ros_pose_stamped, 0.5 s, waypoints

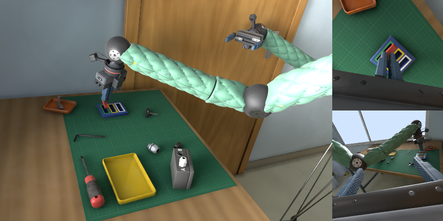R 634 -123 1049, 9 99 -7, 100 -9 -1, 110. L 956 350 846, 25 -2 -97, -7 -100 0, 6. Camera 339 1066 1372, 38 -77 -51, -85 -51 13
right_pose: {position: {x: 0.6339, y: -0.1225, z: 1.0487}, orientation: {x: -0.540, y: -0.493, z: -0.501, w: 0.462}}
right_gripper: {position: 0.1100}
left_pose: {position: {x: 0.9556, y: 0.3503, z: 0.8458}, orientation: {x: 0.991, y: -0.036, z: 0.126, w: 0.006}}
left_gripper: {position: 0.0055}

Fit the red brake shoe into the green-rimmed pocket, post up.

right_pose: {position: {x: 0.6337, y: -0.1227, z: 1.0487}, orientation: {x: -0.540, y: -0.494, z: -0.501, w: 0.462}}
left_pose: {position: {x: 0.9565, y: 0.3528, z: 0.8389}, orientation: {x: 0.992, y: -0.030, z: 0.122, w: 0.003}}
left_gripper: {position: 0.0000}
